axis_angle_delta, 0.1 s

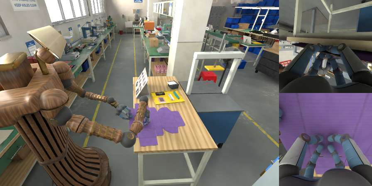R 708 -91 21, 0 0 -100, 49 -87 0, 30, tips 0 -25 179, 25 0 179, 0 25 179, -25 0 179. L 608 38 18, 54 -70 -46, 26 66 -70, 5, tips 0 12 177, 11 1 177, -2 -13 177, -12 -2 178. Base. Camera 299 -991 1019, 32 78 -54, 93 -38 0

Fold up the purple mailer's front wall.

right position: 0.1 0.0 -0.5; rotation: 0.02 -0.84 0.53 0.2; gripper: 3.5; thumb: 0.0 -0.3 0.1; index: 0.2 0.0 0.1; middle: 0.1 0.2 0.1; ring: -0.1 0.0 0.1
left position: 0.4 -0.1 1.3; rotation: 0.06 0.99 0.09 9.5; gripper: 0.0; thumb: 0.0 -2.1 -1.4; index: -3.0 -0.2 -2.2; middle: 0.3 3.2 -2.4; ring: 3.3 0.4 -2.5
base: 0.0 0.0 0.0
